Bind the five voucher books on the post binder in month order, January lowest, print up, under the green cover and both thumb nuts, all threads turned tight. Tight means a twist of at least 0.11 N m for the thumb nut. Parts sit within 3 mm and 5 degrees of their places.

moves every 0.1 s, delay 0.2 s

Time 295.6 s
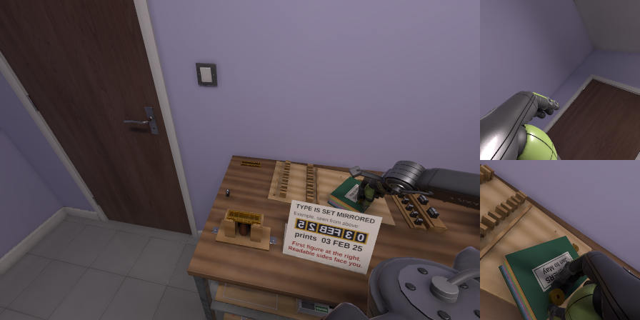C536 R603625365499600499537501593018t515530624i523563625m506563625r490540566l479539559e616547277 L373521247515488598592539491096t515512623i521394624m504394625r487393622l472396602e391614197 E467536

R500499501500555498500l500500497
R499499501500555498500t505528489i498487496m500486494r500500497l500500498
R499499501500555499500t505525490i498488496m500487494l500500498
R499499500500555500500t505522492i499490496m500489495r500501497l500501498
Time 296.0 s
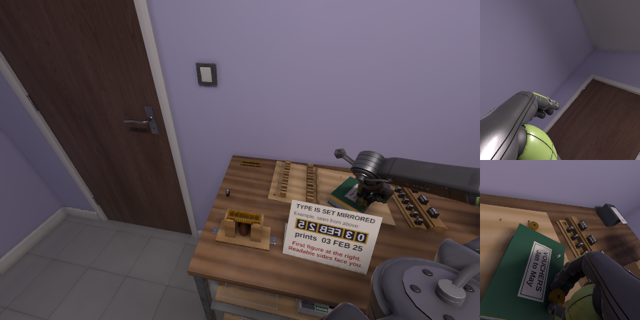C536 R603626365500600500596500529015t514531624i523561625m505562624r490540561l479539555e613553293 L373521247515488598592539491096t515512623i521394624m504394625r487393622l472396602e391613197 E467536

R499499500500555500500t504517494i499492497m500491496r500500498
R498498500500539500500t502509498i499496499m500496499r500500499
R498498500499516500500t499500500i499500500m500499500r500499502l500499501
R499499499500489500500t499497500i499502500m500502500r500500502
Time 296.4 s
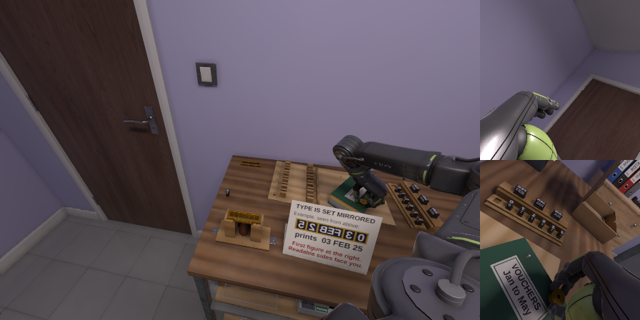C536 R602626364500600501586500449015t514531624i524561625m505562625r490541558l479540553e604558309 L373520247515488598592539491096t515512623i521394624m504394625r487393622l472396602e391613196 E467536

R499499499500463501500t500496500i500503500m500503500
R500499499500449501500t500496500i500503500m500504500
R500499500500446500500t500497500e520492465 Le500501500
R500499500500446500500i500502500
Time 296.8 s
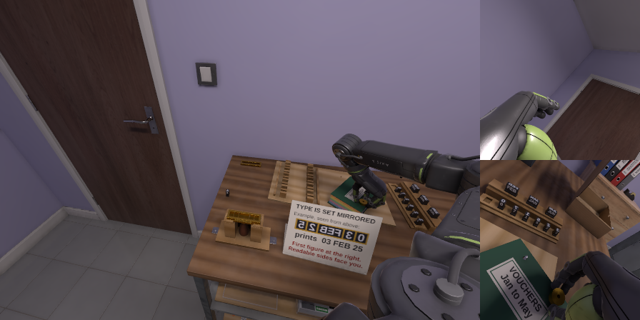C536 R602626364500600500587500451020t513530624i524564625m505565625r490540560l478539554e605557307 L373520247515488598592539491096t515512623i521394624m504394625r487393622l472396602e391613196 E467536

R500500499500446501500t501499500r500500502l501500502
R501500499499446500500e515486456
R500500499499446501500i500501500m501500500
R500500499500449501500r500500502l500500502
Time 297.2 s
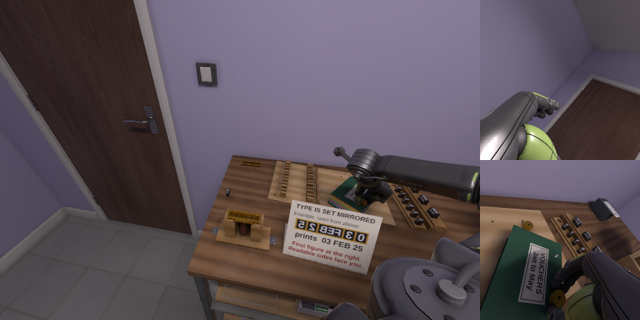C536 R602626365500600500595500531026t513526624i524567625m505568625r490540560l478539554e613552291 L373520247515488598592539491096t515512623i521394624m504394625r487393622l472396602e391613196 E467536

R500501499500454501500
R500501500500460501500t501503501i500496500m500495500r500500504l500500504
R500501501500477501500e497483500
Rt501504500m500495500
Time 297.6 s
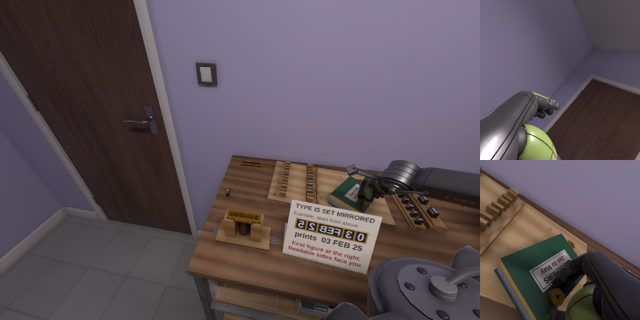C536 R603625365501600500537500593027t514526624i523568625m506567625r490540563l479539557e616546277 L373520247515488598592539491096t515512623i521394624m504394625r487393622l472396602e391613197 E467536

Rm500499500
R500501501500505500500t502515496i499494498m500493497r500500499l500500499
R499501500500521500500t503527490i498488496m499488494r500500497l501500497e503515500
R499500501500538500500t504534485i498484494m499484492
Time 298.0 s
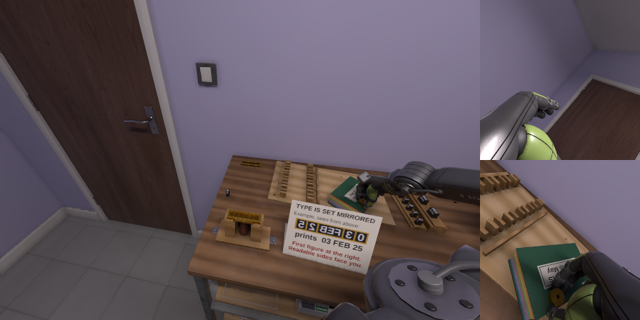C536 R603625365500600500517500599021t515528624i524564625m506563625r490540566l479539560e616541276 L373520247515488598592539491096t515512623i521394624m504394625r487393622l472396602e391613197 E467536

R499500502500548500500t505531487r500500497l501501497
R499499502500553499500r500500497l501500497
R499499502500556499500t506529488i497486495m500486493e490517541
R499499502500556499500t505526490i497487496m500487495r500500497l500500498
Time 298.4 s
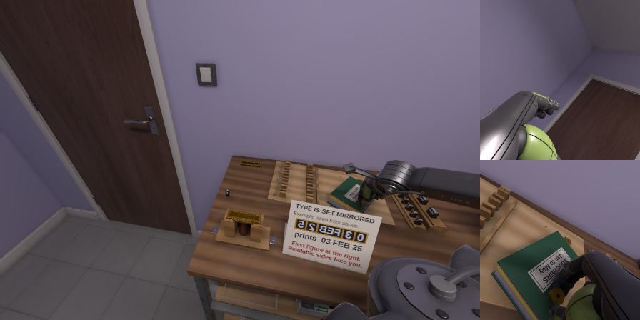C536 R602626365500600500560500580015t513532623i524562624m506561624r490540563l479539557e616547281 L373520247515488598592539491096t515512623i521394624m504394625r487393622l472396602e391614197 E467536

R499499502500556499500t506524491i498489496m500489495r500500497l500500498
R499499501500557499500t505521493i499490497m499490496l500500498
R499499501500557499500t505519493i499491497m499491496r499501497l500501498
R499499500500556499500t504516495i499493498m499492497
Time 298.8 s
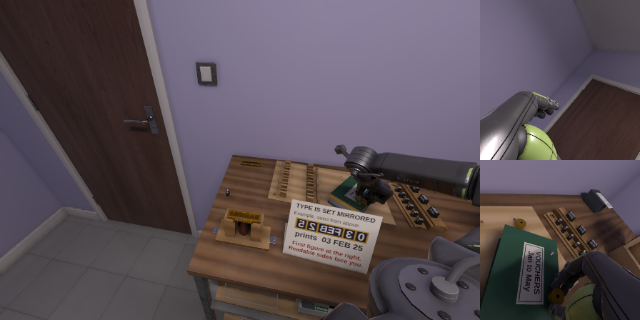C536 R602625365499600500599501511015t513531624i523562625m506561625r491540560l479539554e611554298 L373520247515488598592539491096t515512623i521394624m504394625r487393622l472396602e391613196 E467536

R499499500500541499500t502508498i499496499m500496499r500500499
Rt499500500i500499500m501500500r501499501l500499501
R499499499499489500500t500498500i500502500m501502500l500499501
R500499499499464500500t500496500i500504500m500504500r500500501
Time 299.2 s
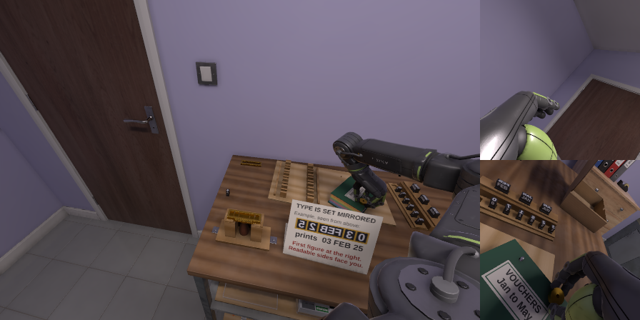C536 R602625364500600501580501440016t514531624i524563625m506562625r490541557l479540552e603558310 L373520247515488598592539491096t515512623i521394624m504394625r487393622l472396602e391613196 E467536

R500499500500450500500t500496500i500504500m500504500
R500500499500446500500e520489466
R500500499500446500500t499497500i500499500
R500500499500446501500e518487457
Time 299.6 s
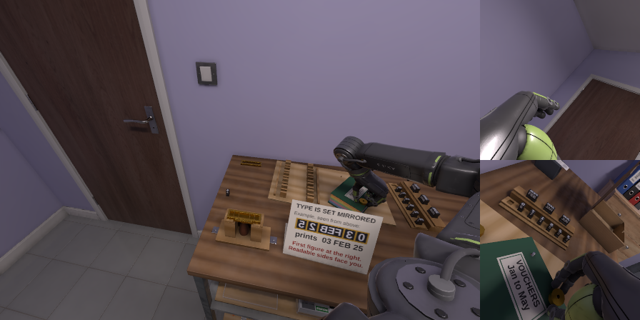C536 R602625365500600500598500480023t514528624i524567625m506566625r491540558l478539553e607555304 L373520247515488598592539491096t515512623i521394624m504394625r487393622l472396602e391613196 E467536

R500500499499446501500
R500500500499446501500r500500501l501500501
R500501499500449500500e506486467
R500501499500454501500
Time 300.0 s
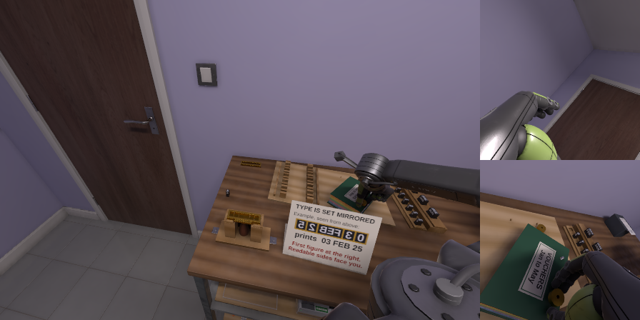C536 R602626365500600500581500559026t514525624i524566625m506567625r491540559l478539553e615551287 L373521247515488598592539491096t515512623i521394624m504394625r487393622l472396602e391614197 E467536

R500501499500460502500
R500501501500476501500
R500501501i500500499
Rm500501499
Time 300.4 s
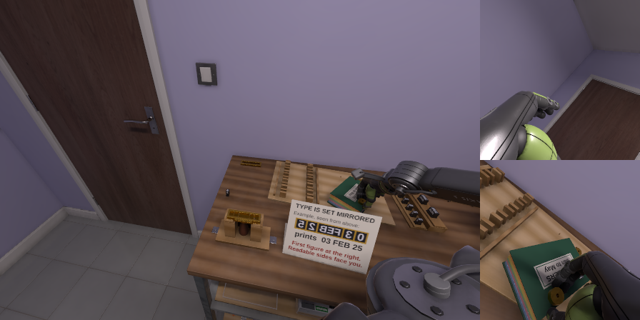C536 R603625365500600500523500597027t513525624i524566625m506567625r491540560l479539554e616543276 L373520247515488598592539491096t515512623i521394624m504394625r487393622l472396602e391613197 E467536

hold
Rt502504501i500498501m500496501r499500507l500500506
R500500501i500499501m500497501
R500500501500501500500i500498501m500496501
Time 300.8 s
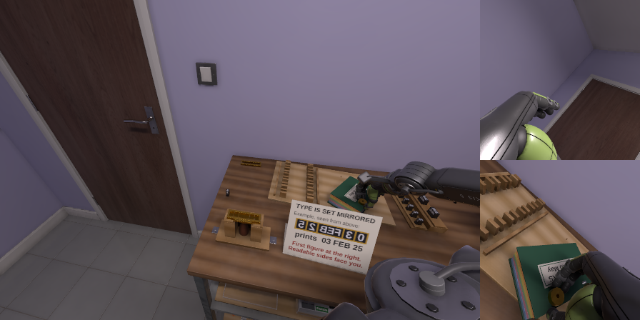C536 R603625365500600500516500599027t513525624i524566624m506567624r491540560l479539554e616542276 L373520247515488598592539491096t515512623i521394624m504394625r487393622l472396602e391613196 E467536

R500501501500502500500t501500500i500496500m500496500
R499501501500505500500t502516495i499494498m500493497r500501499l500500499
R499501500499519500500t504531489i498488496m499488494r500500497l500500497
R499501500499533500500t505537485i498485495m499486493l501500497
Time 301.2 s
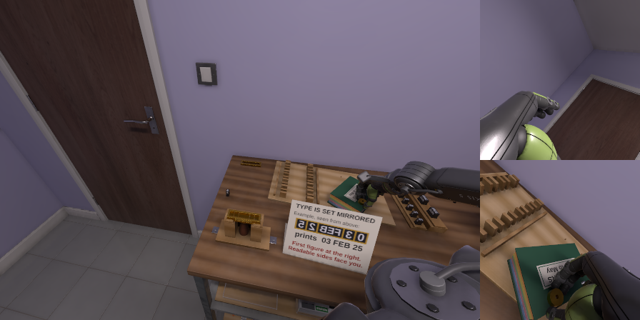C536 R603625365500600501518499598022t514526625i524564625m506562625r490540566l479539560e616542276 L373520247515488598592539491096t515512623i521394624m504394625r487393622l472396602e391613197 E467536

R499500501500542500500t507530489i498487496m499489495r500500497
R499500502500546499500t507526490i497486496m500488495r500500497l501501498
R500500502500548499500t507524491i497488496m500489495l501500498
R500500502500548499500t507522492i498490497m500490496r500500497l500500498e490518537
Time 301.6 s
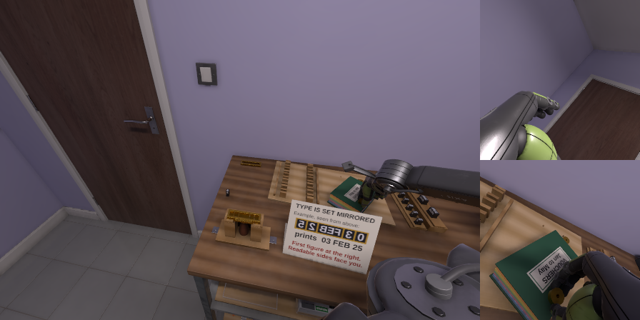C536 R603625365499600500563500578014t511532624i525562625m505561624r490540563l479539557e616546280 L373520247515488598592539491096t515512623i521394624m504394625r487393622l472396602e391613197 E467536

R499500501500548499500t507519494i498492497m500493497r500500497l500500498
R499499501500548499500t507516495i498493498m500494498l500500498
R500499501500548499500t507513496i498494498m500495498r500501497l500501498
R499499501500547499500t506511497i499495498m500495498
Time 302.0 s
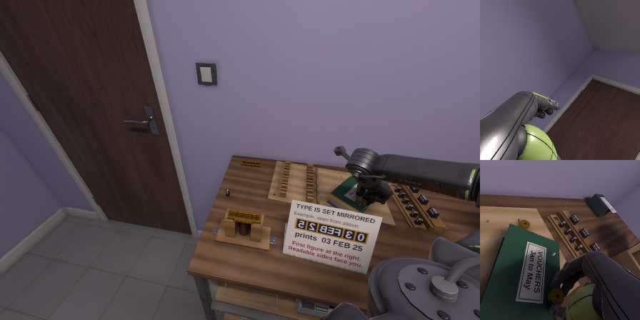C536 R602625365500600500598500518015t511532624i524563625m506561624r490540560l479540554e612552295 L373520247515488598592539491096t515512623i521394624m504394625r487393622l472396602e391613197 E467536

R499499500500532499500t502505499i500497499m500498499r500500499
Rt499500500i501500500m500501500r500499502l500499501
R500500500500489500500t499497500i500502500m500502500
R501500500500467500500t500496500i500504500m500504500
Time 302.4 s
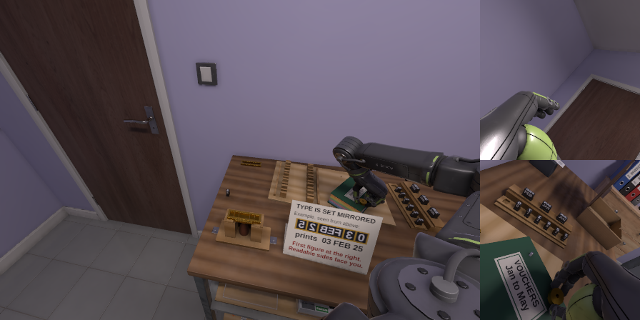C536 R602625364500600500594500465017t511531624i524564625m506562625r490540558l478541552e606557306 L373520247515488598592539491096t515512623i521394624m504394625r487393622l472396602e391613196 E467536

R501500500500456500500t500495500i499504500m500504500e517491470
R500500500499454500500i500501500
R500500499499453500500
R500500499500453501500t499498500i500499500
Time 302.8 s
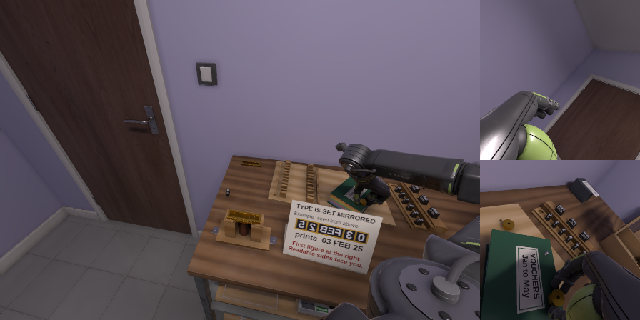C536 R603626365500600500599500513025t512527624i524568625m506566625r490540559l478539553e610554299 L373520247515488598592539491096t515512623i521394624m504394625r487393622l472396602e391613196 E467536

R500500499500453501500
R500501500500453501500e507489468
R499501500500456501500t499500500
R499501499500459501500t500501500
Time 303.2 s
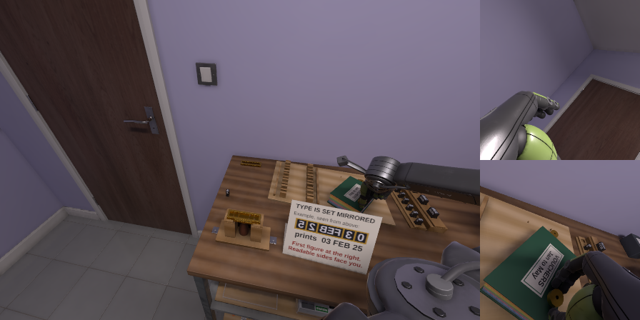C536 R603625365500600500566500575027t511525624i524567625m506567625r490540560l478539553e615548285 L373520247515488598592539491096t515512623i521394624m504394625r487393622l472396602e391613197 E467536

R500501499500467500500t504504501i500496501m500496501r500501507l501500506
R500501501500483500500m500496500
Rt504504500i500495500m500495500
R498502500499501501500t502503499m500498499
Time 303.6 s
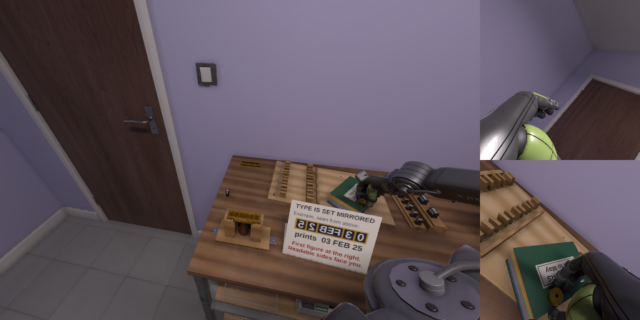C536 R603625365501600500521499598026t511526624i524567625m506566625r490540561l478539555e615542277 L373520247515488598592539491096t515512623i521394624m504394625r487393622l472396602e391613197 E467536

R498502499499509501500t502516495i499492497m500493497r500500498l500500499
R498502499499524500500t504527490i498486495m500489495r500500497l500500497e502513504
R498501500499536500500t504530488i497484494m500488494
R499501501500543499500m499488494r500500497l501500497
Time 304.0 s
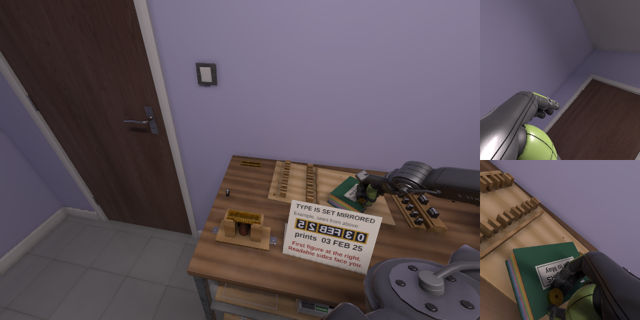C536 R603625365500600500526500596017t514530624i524563625m506560624r490540565l479539559e615542277 L373520247515488598592539491096t515512623i521394624m504394625r487393622l472396602e391614197 E467536

R499500501500547499500t507527490r500500497
R499500501500549499500t508526490m499489495l501501498e492517535
R499500501500549499500t508524492i498487496m500490496r500500497l500500498
R499500500500548500500t508522493i499489497m500491497l500500498
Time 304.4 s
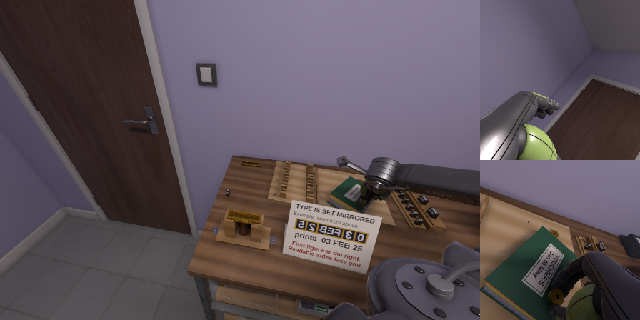C536 R603626365500600500579500562014t511532623i523562625m505560624r490540562l479539555e615548284 L373521247515488598592539491096t515512623i521394624m504394625r487393622l472396602e391614197 E467536

R499499500500548500500t508520494i499490497m500492497r500500497l500500498
R499500501499548499500t508517495i499491497m500493497r500501497l500501498
R499500501499544499500t505512497i498493498m500495498r500500498
R499500500500527499500t501504499i499498499m500498499r500500501l500500501
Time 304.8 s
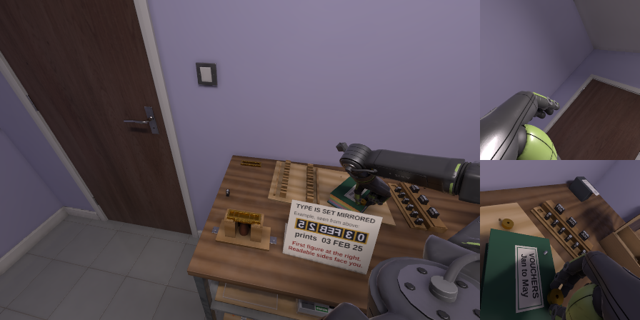C536 R602625365500600501600501495015t512531624i524562625m506560624r491540559l479540553e610554299 L373520247515488598592539491096t515512623i521394624m504394625r487393622l472396602e391613197 E467536

R499500500500506499500t499499500i500501500m500501500
R500500500500482500500t500497500i500503500m500503500
R501500500500463500500t500495500i500504500m500504500
R501500500500455500500t502495500i500505500m500506500r500500502l500500502e516491470
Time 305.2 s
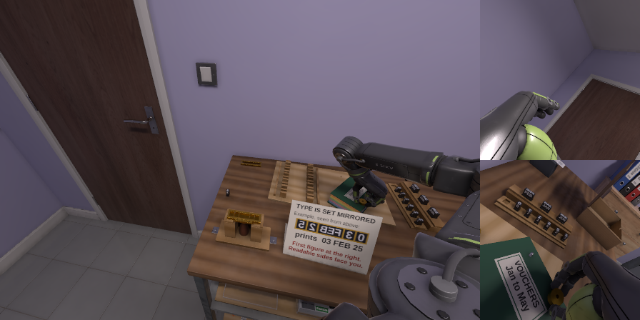C536 R602625365500600500595500470018t512530624i524564625m506562625r491540559l479540553e606557306 L373520247515488598592539491096t515512623i521394624m504394625r487393622l472396602e391613196 E467536

R500500500499454500500t502495500i500505500m501506500r500498503
R500500499500454501500t502496500m501504500r500498503
R500500499500454501500t502497501m500501501r500500502l500500502
R499501500500454501500i500502501m500501501r499501504l500499504e509488466
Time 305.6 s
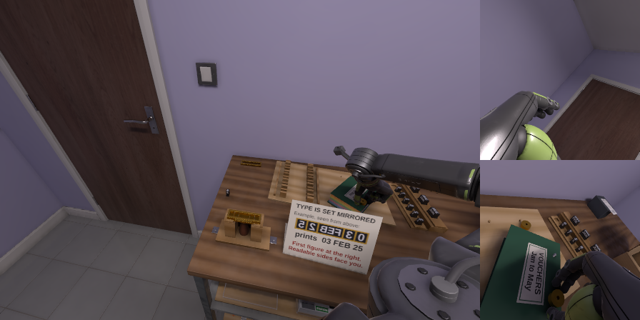C536 R603625365500600500596500527027t514525624i524568625m506567625r491540561l479540555e612552295 L373520247515488598592539491096t515512623i521394624m504394625r487393622l472396602e391613196 E467536

R499501501500454501500t501508499i500497499m500497499r499502503
R499501500500456501500t501517496i499492498m500494497r500501499l501500500
R499502500499460501500t501521495i499490498m500491497r500500497l501501497e500485487
R500501501500472500500t501514496i499493499m500494498r500500497
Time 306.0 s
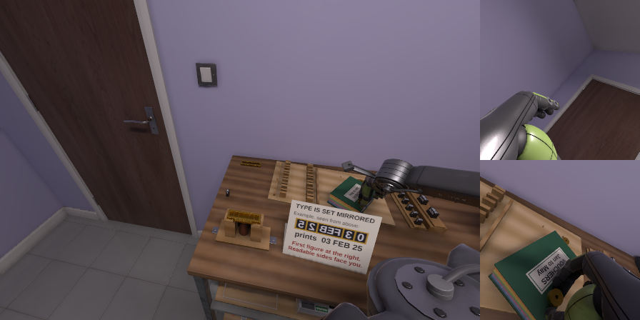C536 R603625365500600500548500587027t516526624i524569625m506568625r490540565l478539559e616546280 L373520247515488598592539491096t515512623i521394624m504394625r487393622l472396602e391613197 E467536

R500500502501488500500t499506498i500497500m500499500r500500497l501500498
Rt498498501i501501501m500504502r500500497l500500498
Rt498497501i501502501l500500498
R500501501r500501499
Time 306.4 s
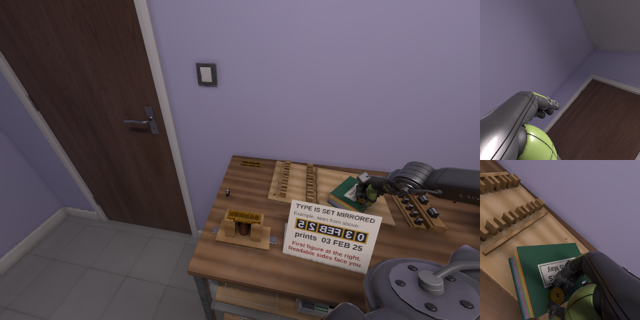C536 R603625365501600500517500599018t517531623i523565624m506563623r490540561l479540555e616542277 L373520247515488598592539491096t515512623i521394624m504394625r487393622l472396602e391613197 E467536

R500498501t500500499i500501500m500499500l500500501
R500493500t501501500i499500500m500498499r500500501
R500490501500500500500t501499500i499501500m500500499
R499489501i500500499m500501499
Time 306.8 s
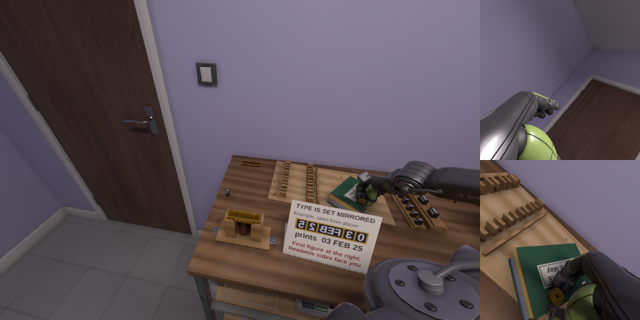C536 R603625365500600500517500599022t516529624i524566625m506566625r490541560l479540554e616541276 L373520247515488598592539491096t515512623i521394624m504394625r487393622l472396602e391613197 E467536

R499492500t500498500i500501500m500502500r500500501
Rt499497500i501502500m500503500r500500502l500500502
Rt499497500m500503501r500501503
Rt499497500r500501503
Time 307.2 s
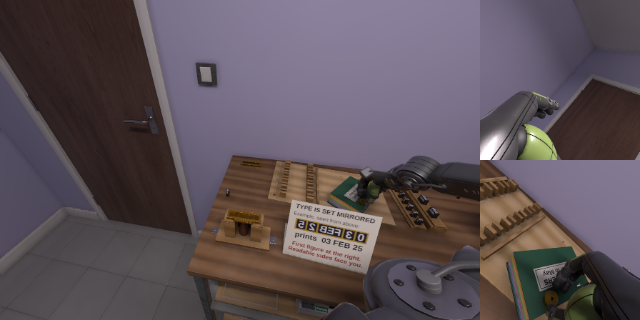C536 R603621365500600500517500599024t516528624i523567624m506566624r490540561l478540555e615540275 L373520247515488598592539491096t515512623i521394624m504394625r487393622l472396602e391613196 E467536

Rt499499500m500501501r500500504l501499503
R499502501t500503500
R499506501t500509499i499497500m500497499r499500500l501500500
R499509501t500503500i500500501m500498500r499500500l500500501
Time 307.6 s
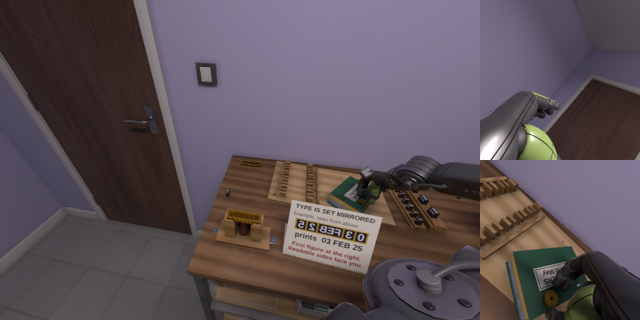C536 R603621365500600500517500599029t515525624i524568625m506569625r490541565l479539558e615540275 L373520247515488598592539491096t515512623i521394624m504394625r487393622l472396602e391613196 E467536

R499509501t500508499i499496500m500495499r500500498l500500498
R499506501t500495501i500501500m500501501r500500501l500500501
R499503501t500495501l500500501
Rt500494501
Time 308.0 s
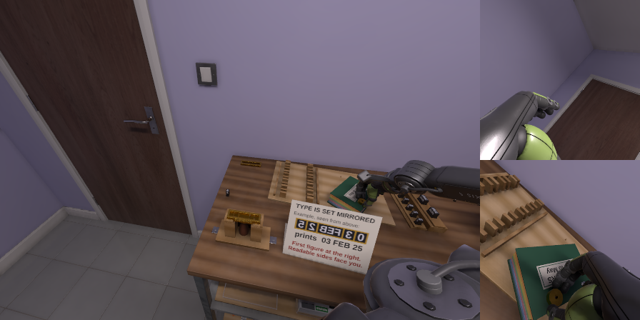C536 R603625366500600500517500599022t515529624i523566625m506566624r490540565l479539558e615541277 L373520247515488598592539491096t515512623i521394624m504394625r487393622l472396602e391613197 E467536

Ri501502500
Rt501498500m500499500
Rt501504500i500497500m500495500
R500501499500501500500t501505500
Rm500495500
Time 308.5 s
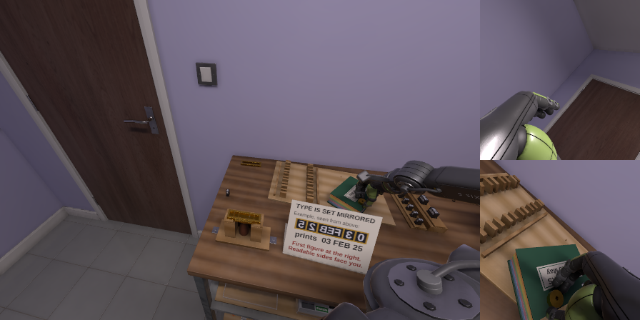C536 R603625366500600500517500599027t514526624i524569625m506568625r490541566l478539560e615541277 L373520247515488598592539491096t515512623i521394624m504394625r487393622l472396602e391613197 E467536

R499501500500502500500t500499500i500496500
R499502500499513500500e503513498
R499502501499531500500t500501500i500499501
R499501501500543499500t502515496i499496498m500494497r500500499l501500499
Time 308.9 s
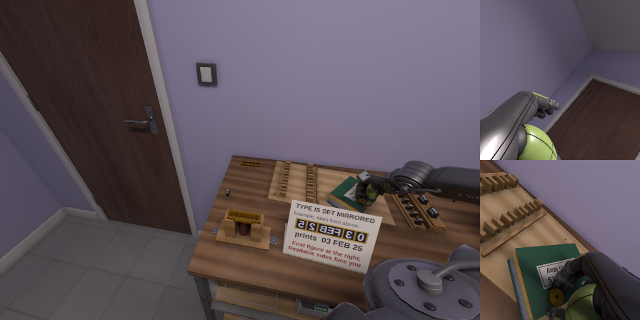C536 R603625366500600500518500598021t515528625i523565625m506562625r490541566l478539560e615541277 L373520247515488598592539491096t515512623i521394624m504394625r487393622l472396602e391613197 E467536

R499500500501547499500t504528490i498491496m499488494r500500497l501500497e496517526
R499500501501547499500t506534486i498488495m499485493
R499500502500546499500t506530488r500500497
R499500502500546499500r500500497l501500498
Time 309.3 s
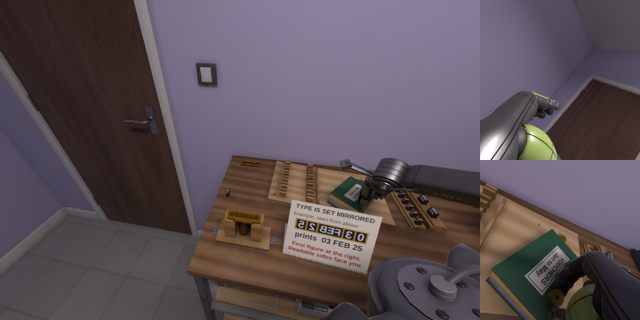C536 R603626365499600500568501573017t513530624i523562624m506561624r490541565l479539559e616549283 L373521247515488598592539491096t515512623i521394624m504394625r487393622l472396602e391614197 E467536

R499499502500547499500t507528489l501500498
R499499501500547499500t507527490i499489496m499487494r500500497l500500498
R499499501500546499500t506523492i499491497m500489495l500500498
R499499501500534499500t503511497i499496499m500494498r500500499l500500499
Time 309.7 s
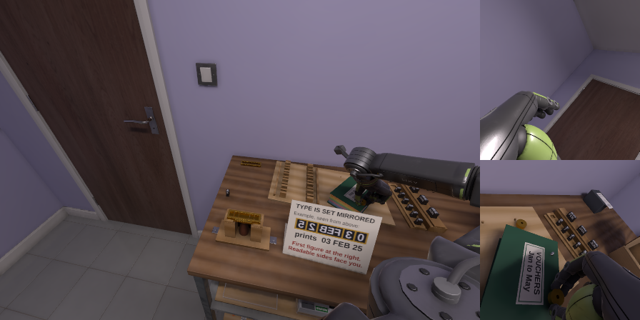C536 R602626365499600500599501512015t512531623i523562624m506561624r490540561l479539555e611554298 L373521247515488598592539491096t515512623i521394624m504394625r487393622l472396602e391614197 E467536

R499499501500514499500t500499500i499500500m501500500r500500501l500500501
R500499501500490500500t500497500i500502500m500502500
R500500501500469500500t500496500i500504500m500503500
R500500500500458500500t500497500e516492472
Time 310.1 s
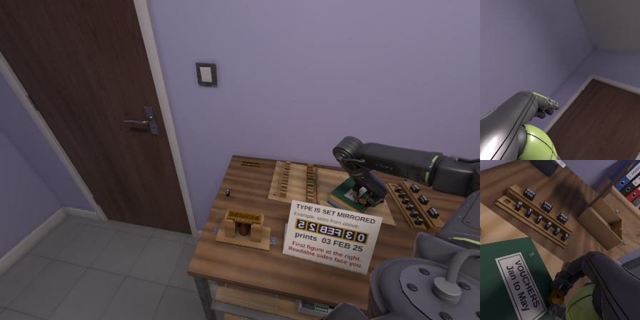C536 R602626365500600500594500466017t512530624i523563625m506562625r490540560l479539554e606557307 L373521247515488598592539491096t515512623i521394624m504394625r487393622l472396602e391614196 E467536

R500500499500454500500i500502500m500502500
R500500499500454500500t499498500i500498500m500501499
R500500499499454500500t498498500e513490464
R500500499499454501500t498498500
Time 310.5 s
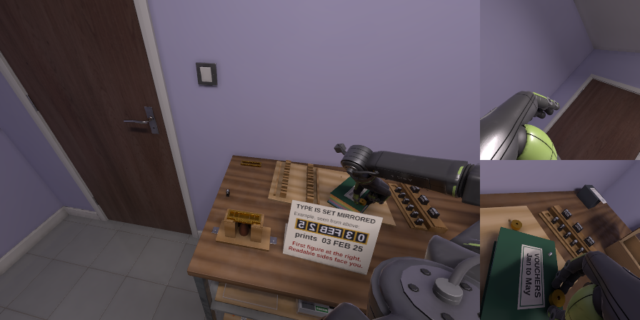C536 R602626366500600500597500522023t513527624i523566625m506565625r490540561l478539555e611553296 L373520247515488598592539491096t515512623i521394624m504394625r487393622l472396602e391614196 E467536

R500500499500454501500t498498500
R500501498500455501500t499499500
R500502498500456501500t500501500
R500501500500467501500t503504501i500498501m500497501r500500505l500500504
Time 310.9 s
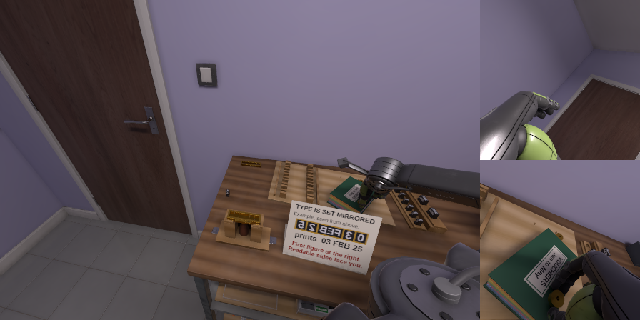C536 R603626366500600499560500580025t512525624i523564625m506565624r490540561l478539555e616549281 L373521247515488598592539491096t515512623i521394624m504394625r487393622l472396602e391614197 E467536

R500501501500485501500
Rt503504501i501497501m500497501
R499502499500501500500t501501500i501500500m500501500
R498502499499512500500t502515496i499494498m500494498r500500499l501500499e501509501
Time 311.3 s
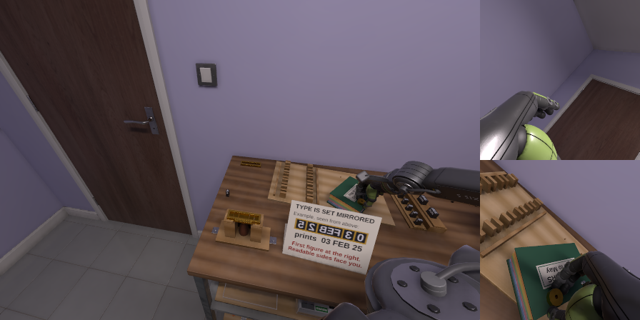C536 R603626366500600500518500598022t513527624i523564625m506564625r490540564l478539557e616543277 L373521247515488598592539491096t515512623i521394624m504394625r487393622l472396602e391614197 E467536

R498502500499530500500t504528489i498487495m499488494r500500497l501500497
R498501501500543500500t505529488i498485495m499487494e500517515
R499501501500547500500t506527490r500500497
R499500502500548499500t506525491r500500497l501500498
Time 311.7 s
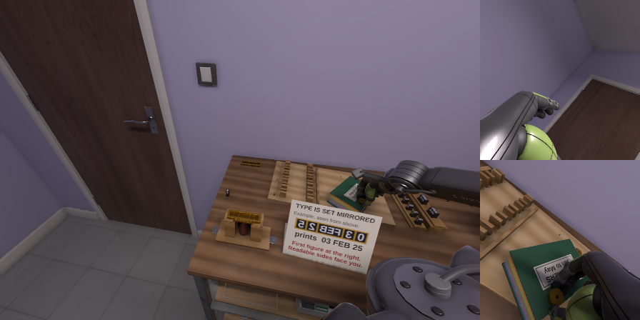C536 R603625365500600500537500593016t513531624i524562625m506561624r490540565l479539558e616545277 L373520247515488598592539491096t515512623i521394624m504394625r487393622l472396602e391613197 E467536

R499500502500548499500t507523492i497488496m500490496l501501498
R499500501500547499500t507520493i497491497m500492497r500500497l500501498
R499500501500547499500t508517495i498492498m500494498r500500497l500500498
R499500501500547499500t507514496i499493498m500495498l500500498
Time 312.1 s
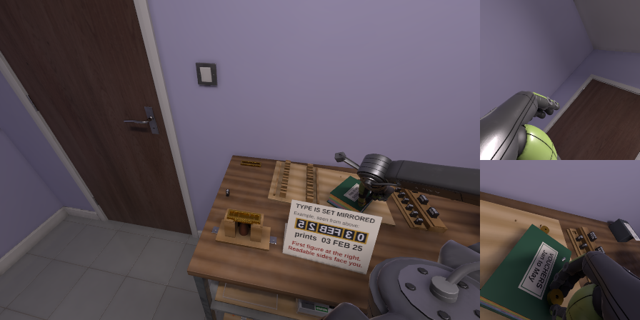C536 R603625365500600501588500548014t510531624i524561625m506560624r490540561l479540555e614551290 L373520247515488598592539491096t515512623i521394624m504394625r487393622l472396602e391613197 E467536

R499500501500548500500t507513496i499494498m500496498r500501497l500501498
R499500501500537500500t503507499i499497499m500498499r500500499l500501500
Rt499500500i499500500m500499500r500500501l500500501
R500500501500493500500t499498500i500502500m500502500
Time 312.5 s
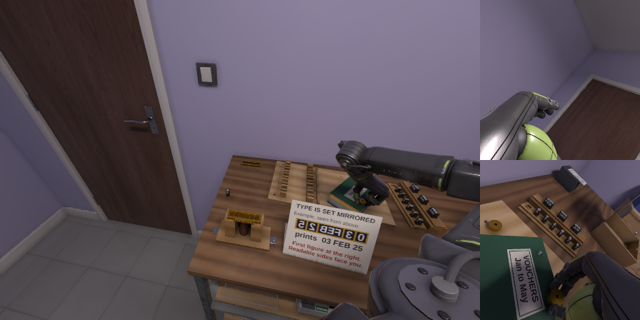C536 R602625365500600501599500489015t512531624i524562625m506561625r490540559l479540553e607556304 L373520247515488598592539491096t515512623i521394624m504394625r487393622l472396602e391613197 E467536

R500500501500472500500t500496500i500504500m500503500
R500500501500459500500t501495500i500505500m500506500r500500502l500500502e515493474
R500500500499455500500t503495500i500505500m500506500r500500503l500500503
R500501499499454500500t503496500i500504500r500500504l500500503
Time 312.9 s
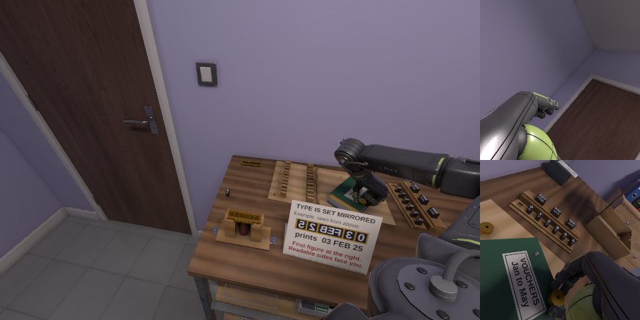C536 R602625365500600501599500486020t511529624i524564625m506563625r491540559l479540553e608555303 L373520247515488598592539491096t515512623i521394624m504394625r487393622l472396602e391613196 E467536

R500501498500454500500t503497500i501503500m500501500r500500504e513490464
R499501499500455501500t502498500r499501503l500500502
R499501500500455501500t501503500i500499500r499500503l501499503
R500501500499454501500t500511498i499495499m500496499r500501500l501499501
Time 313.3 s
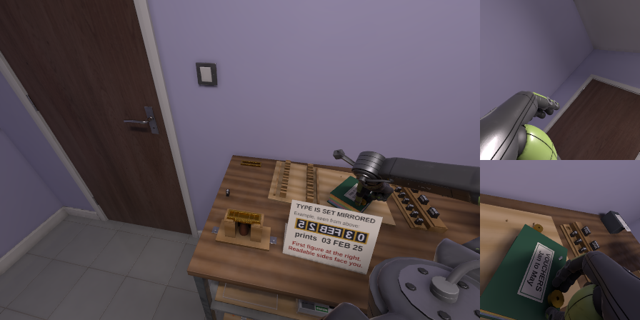C536 R603626365501600500585499553030t515525624i523569625m506569625r491540563l478540557e614551289 L373520247515488598592539491096t515512623i521394624m504394625r487393622l472396602e391613197 E467536

R499502499499455501500t501519496i499491498m500493498r500500497l500500498e502487480
R499502500500465501500t501519495i499490498m500492497r500500497l500500497e499485491
R501501501500483501500t498495501i501502501m501503501r500500502l500500502
Rt497492502i501504502m501505502r500500502l501499503
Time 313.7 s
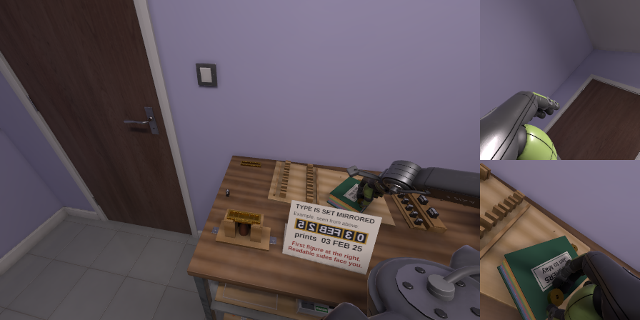C536 R603626365501600500539500592024t516529623i523568625m506566624r490540565l479539558e616545277 L373521247515488598592539491096t515512623i521394624m504394625r487393622l472396602e391614197 E467536

R501501502t497491502i501505502m501506502r500500502
Rt497493501i501505501m500502501r500500501l500500501
R501500500t498493501i501506501m500503501
R501495500t498494500i501506500m499502500
